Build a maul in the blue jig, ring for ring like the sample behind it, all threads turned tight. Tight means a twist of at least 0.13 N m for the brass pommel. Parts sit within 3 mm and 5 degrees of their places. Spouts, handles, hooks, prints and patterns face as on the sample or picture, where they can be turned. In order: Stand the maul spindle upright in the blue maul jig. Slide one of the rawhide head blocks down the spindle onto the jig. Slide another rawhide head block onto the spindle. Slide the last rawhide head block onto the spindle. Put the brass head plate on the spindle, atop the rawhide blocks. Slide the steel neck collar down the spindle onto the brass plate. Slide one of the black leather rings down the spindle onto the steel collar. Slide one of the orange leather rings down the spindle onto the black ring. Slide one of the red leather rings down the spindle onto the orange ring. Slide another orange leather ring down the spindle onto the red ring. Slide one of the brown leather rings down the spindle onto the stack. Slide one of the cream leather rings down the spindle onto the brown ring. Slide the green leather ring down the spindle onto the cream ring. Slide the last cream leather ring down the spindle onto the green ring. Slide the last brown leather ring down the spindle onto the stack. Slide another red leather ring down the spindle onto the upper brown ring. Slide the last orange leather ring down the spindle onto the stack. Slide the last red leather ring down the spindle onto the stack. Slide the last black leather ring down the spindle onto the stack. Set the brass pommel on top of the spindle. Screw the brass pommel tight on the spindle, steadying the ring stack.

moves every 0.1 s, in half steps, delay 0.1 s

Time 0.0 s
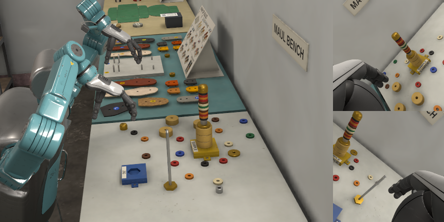C526 R453656574500600500600500493096t515488623i521606624m504606625e417637510 L453646666500600500400500507096t515512623i521394624m504394625e422643724

hold
Rm500498500
Ri498500500m500481499
Ri496500500m500456485
Ri495500500m501445462
Rm502459456
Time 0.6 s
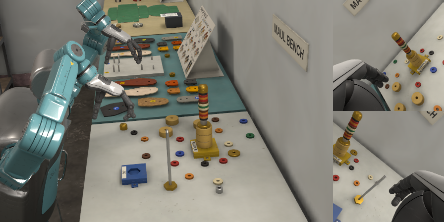C526 R453656574500600500600500493086t515488623i518605624m504573618e417637510 L453646666500600500400500507096t515512623i521394624m504394625e422643724

Ri498500500
Rm501496487
Rm501498493
Ri499499500m500500495 Lm500501500
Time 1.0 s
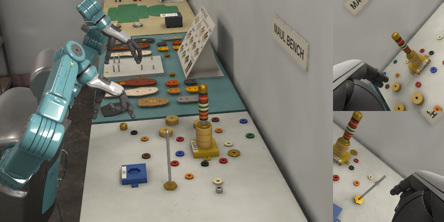C526 R453656574500600500600500493072t515488623i516605624m506544579e417637510 L453646666500600500400500508096t515512623i521394624m504394625e422643724

R502506498504498501500t500506501i499494501 L505512509498504502500t500494501i500506501m500506500
R506516499508492501500t500511501i500489501 L511530520491510503500t500489501i500511501m500512500
R511530498514486502500t500512501i500486498 L522554536487516506500t500488501i500512501m500512500
R515540496520482503500t500511499i500487493 L530574552483522507500t500488500i500511500m500512500
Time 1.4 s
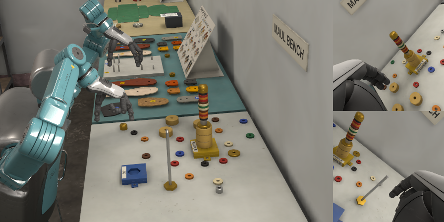C526 R454658574499600504600501497059t515496624i515596625m506544575e417639508 L455650669499600496401499513086t515504624i521403626m504402625e422647727

R517548493522478504500t500511493i500487485 L532586558478526508500t500493501i500504500m500502500
R519550493524476504500t500512486i501488485 L534590561476528510500t500479500i500513500m500507500
R519550493524476504500t500511484i501490490 L534590561478528510500t500499500i500500499m500501500
R519550495524476504500t501509488i502490496 L534590559478528508500t500488499i500507500m500506500
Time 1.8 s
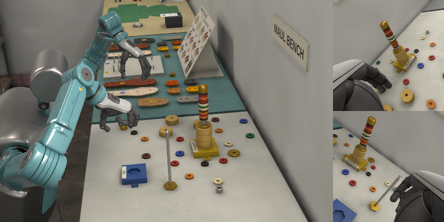C526 R457668573494598520599503513034t516512615i516577609m506544574e418651498 L461668681489598481405496532060t515488625i521415626m504411625e415667740

R519552495525476506500t501511494i501494499 L534590559478528508500t500508499i500496500m500501500
R521552496525476506500t501510498i501495500 L536590561478526508500m499500500
R521552494524478504500t500502499i500496499m500500499e481554470 L536590559478526508500m500498500
R519550495524478504500t500506498i501489496m500500497 L534588559478528508500m500499500e491518503
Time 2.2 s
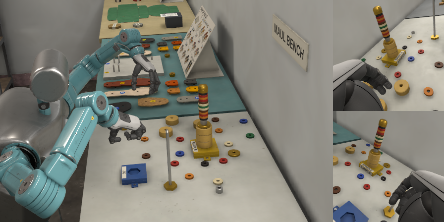C526 R461679573486592535595503531018t517523606i517569608m506544574e416665490 L468687693478592469414497551065t515492624i521413626m504413625e404680746

R515542495520480503500t500499500i500499500m501500500 L530576550483524507500
R511530496514486502500t501502500m500500501 L520556538487518504500
R507520497508492501500t500503499i500499500m500500501 L513536520493510503500
Rt500501501i499502501m500500501 L507516509
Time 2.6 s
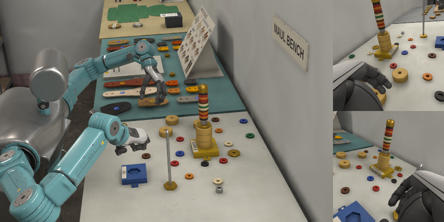C526 R464687573479587544590500543015t517525606i517567607m506544574e413673486 L473702702468587462423500564067t515494624i521412626m504412625e404683746

Rt500500501i500502501
hold
Ri500501500
R500494500e506510501 L500494498
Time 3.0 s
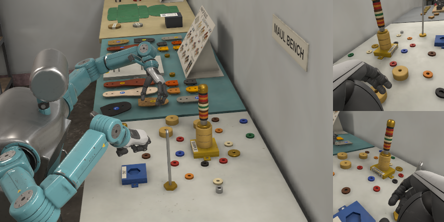C526 R464688572478587545590500544015t517526607i517568608m506544574e412674486 L474703703468586462423500564067t515494624i521412626m504412625e405683746

R498482502e509510506 L498480500500500498500e498486500
R496468501e508498510 L496466499e498474498
R496454501500500498500e504486511 L496456499e501466496
R498446500e505480515 L498446500e505464495
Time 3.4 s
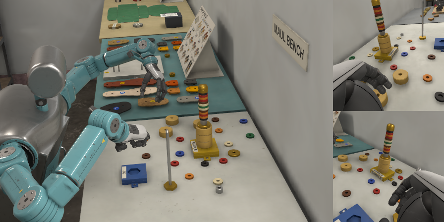C526 R463682573479587545590499544015t517526607i517568608m506544574e414675487 L473697703468587462423500564067t515494624i521412626m504412625e405680746

R500446500e505474515 L500446500e505464495
R500456500e502474513 L500456500e503468494
R500466500e498474510 L500464500e501470496
R500468500e496476510 L500468500e501472494
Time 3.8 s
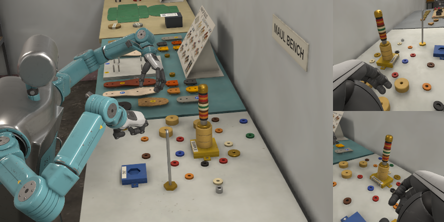C526 R463672573479587545590499544015t517526607i517568608m506544574e415670490 L473687703468587462423500564067t515494624i521412626m504412625e406673745

R500460500e498472512 L500460500e503470494
R500462500e498472512 L500462500e503470492
R502464500e498472512 L502462500e503470492
R502464500e500472514 L502464500e506472491
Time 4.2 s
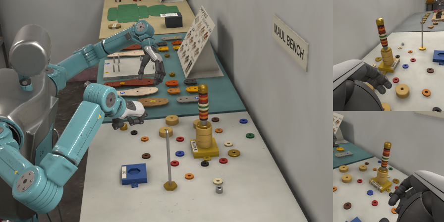C526 R463664573479587545590499544015t517526607i517568608m506544574e414664492 L473679703468587462423500564067t515494624i521412626m504412625e406666743

R502460500e500472514 L502460500e508474489
R502464500500500502500e501476516 L502464500e508476487
R504474499e498480514 L502474498e506478489
R504486501e500494512 L502488498e506492489
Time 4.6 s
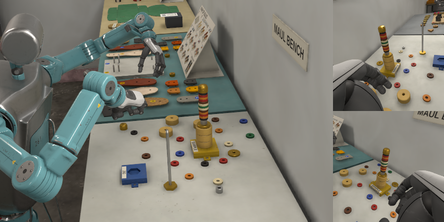C526 R464656573478587545590500544015t517526607i517568608m506544574e414658496 L474670703468587462423500564067t515494624i521412626m504412625e408661741

R502498500e503504509 L502498500e507504493
R502502500 L502502500500500502500
hold
hold
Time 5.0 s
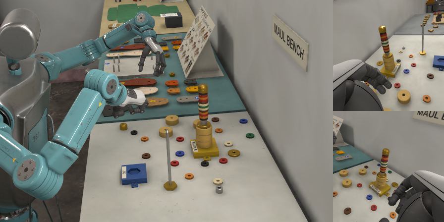C526 R464655573478587545590500544015t517526607i517568608m506544574e414658497 L474670703467586462423500564067t515494624i521412626m504412625e409660740

hold
B504499497
B516497487
B532495474
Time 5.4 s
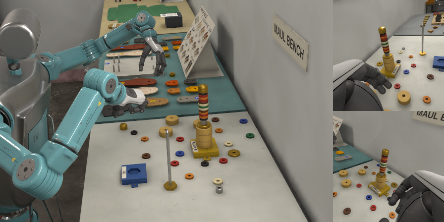C526 R465654572479587545590500543015t517526607i517568608m506544574e414658497 L475670702468587462424500565067t515494624i521412626m504412625e410660739

B544492464
L506502497 B548491460
B543492464
B532495473
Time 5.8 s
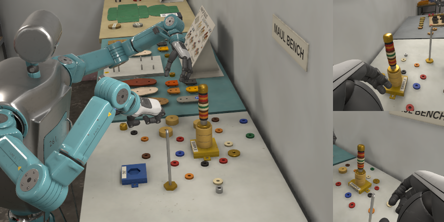C526 R477655555483587547594500534015t517526607i517568608m506544574e419658486 L500670684464586465430500572067t515494624i521412626m504412625e438660727

B516497486
hold
hold
hold
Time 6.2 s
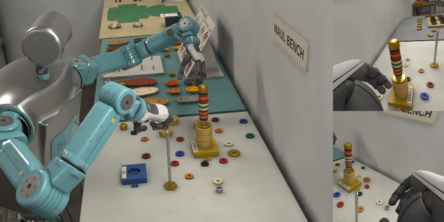C526 R482655546485587548596500529015t517526607i517568608m506544574e421658479 L511670673462587467434500575067t515494624i521412626m504412625e453660720

hold
hold
hold
hold
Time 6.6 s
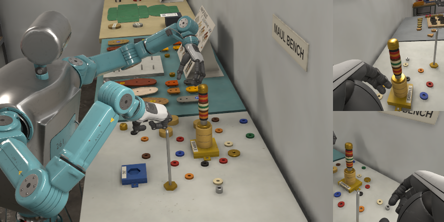C526 R482655546485587548596500530015t517526607i517568608m506544574e421658480 L511670674462586467434500575067t515494624i521412626m504412625e452660720

hold
E498504
E489523
E476550
E466570
E467570
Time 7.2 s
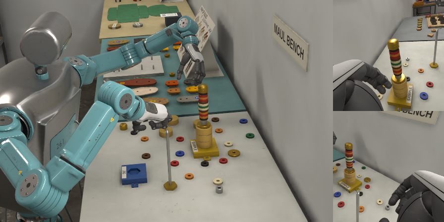C526 R482655546485587548596500529015t517526607i517568608m506544574e421658480 L511670674462587467434500575067t515494624i521412626m504412625e453660720

E477548
hold
hold
hold
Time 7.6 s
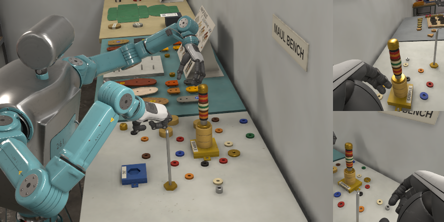C526 R482655546485587548596500529015t517526607i517568608m506544574e421658480 L511670674462587467434500575067t515494624i521412626m504412625e453660720

hold
hold
hold
R505518505 L507518505
R512540512 L516536510
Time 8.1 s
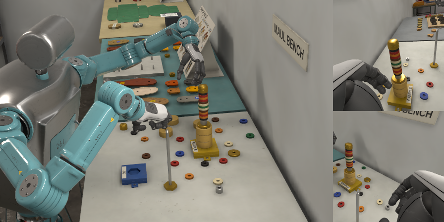C526 R482655546485587548596500529015t517526607i517568608m506544574e421658480 L511670674462587467434500575067t515494624i521412626m504412625e453660720

R521564521500502498500 L526560514
R526580527502502498500 L533576519
R528590528502502498500 L538584523
R528592528 L538584523
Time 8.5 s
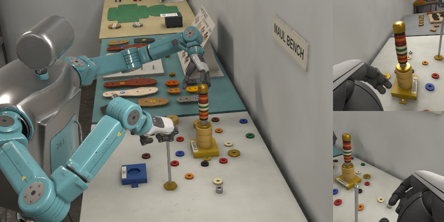C526 R486670551487587548596499529015t517526607i517568608m506544574e421664481 L517684677462586467434500575067t515494624i521412626m504412625e454664718

R529592530502502498500 L536586523
R529590530501502496500 L533584521
R527588533 L527576516
R523584533500502498500 L518564510
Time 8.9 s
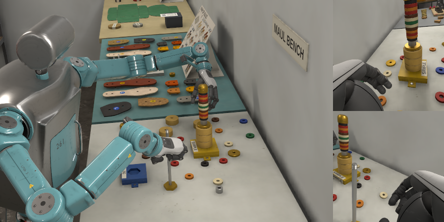C526 R493689558489586549596497528015t517526607i517568608m506544574e422675484 L525702682462586467434500575067t515494624i521412626m504412625e459669713

R515570536e507530519 L509550505
R507556535 L504538501
R501540534 L502522500
R496528531502500498500
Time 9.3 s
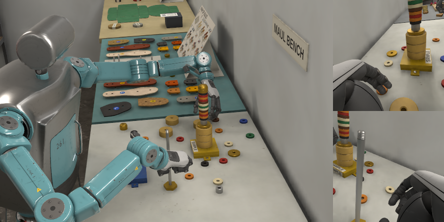C526 R495703565489587549596497527015t517526607i517568608m506544574e423682488 L526712683462586467434500575067t515494624i521412626m504412625e461673709

R497512519 L500500500
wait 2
R500500500
R498500502t500503500i500497500
R494504517t500505500i500495500
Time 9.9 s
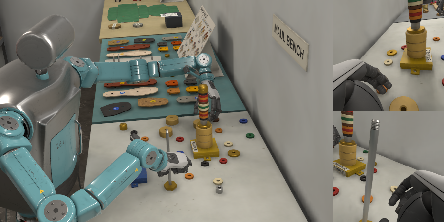C526 R495706569490586550596495527015t517526607i517568608m506544574e424684490 L526712683462587467434500575067t515494624i521412626m504412625e461673709

R491508534
R488510542i501495500
R489508538i501495500
R493504521498502500500t501502500i501495500
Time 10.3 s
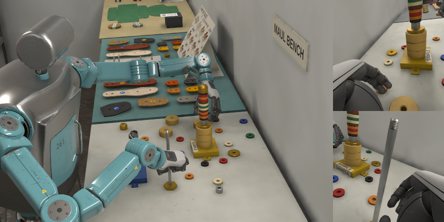C526 R493707574490586550596495527008t517531607i518563608m506544574e425686493 L526712683462587467434500575067t515494624i521412626m504412625e461673709

Rt500502500i500495500
R500500500500500500500t500503500i500495500
R500500500t500503500i500495500
Rt500504500i500499500
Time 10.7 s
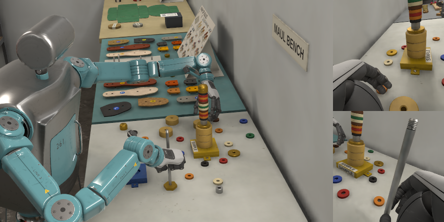C526 R492708577491587549596496526002t517533607i518557608m506544574e426687494 L526712683462587467434500575067t515494624i521412626m504412625e461673709

Rt500499499i500499499
Rt501507495i502492495m500500498
Rt502514491i503485490m500500497
Rt503520488i504482487m500500497
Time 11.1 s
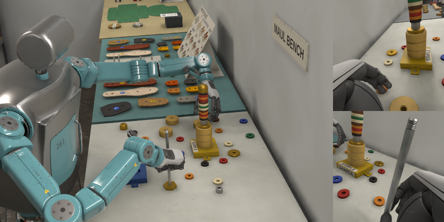C526 R492708577490587549596496526000t518535606i519555607m507544573e426687494 L526712683462587467434500575067t515494624i521412626m504412625e461673709

Rm500500497
Rt503521487i504480486m500500497
R500498500m500500497
R496482503m500500497
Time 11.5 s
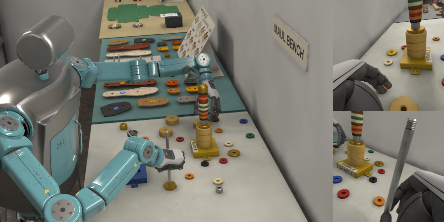C526 R492708577491587549596496526000t518535606i519555608m507544570e426687494 L526712683462587467434500575067t515494624i521412626m504412625e461673709

R491466505500498500500m500500497
R476454516500494500500
R457456526500492500500t503521485m500500497
R439468539500488500500
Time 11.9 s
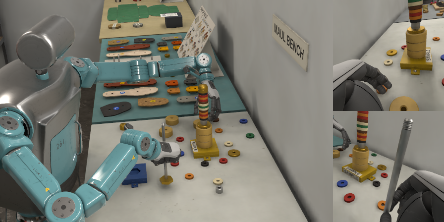C526 R488701580489587549596496529000t518535607i519554609m507544566e428685494 L526712683462586467434500575067t515494624i521412626m504412625e461673709

R424482547500484500500
R416492550500484500500m500501498e503504506
R420494550500484500500e505504507
R435498542500486500500e508506511
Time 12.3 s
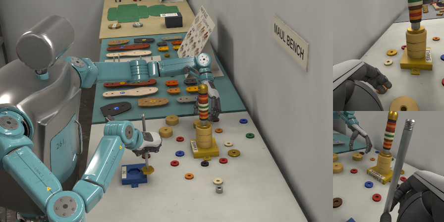C526 R472698589485587547592495539000t518535607i519554609m507544563e428685495 L526712683462586467434500575067t515494624i521412626m504412625e461673709

R452504531500490502500e503510510
R468512519500494502500e499512506
R479514511e496512503
R489510506500498500500e496508501
